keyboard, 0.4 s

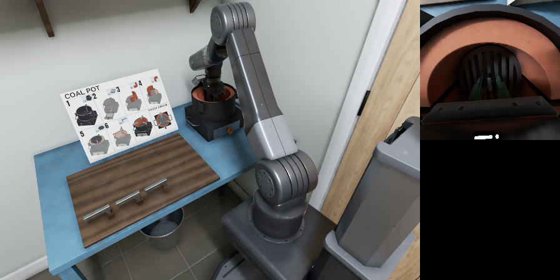R 0 604 1025, 0 100 0, -55 0 84, 28. Base. Camera 1473, -2 62 78, 100 3 0

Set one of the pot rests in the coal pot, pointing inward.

> r31
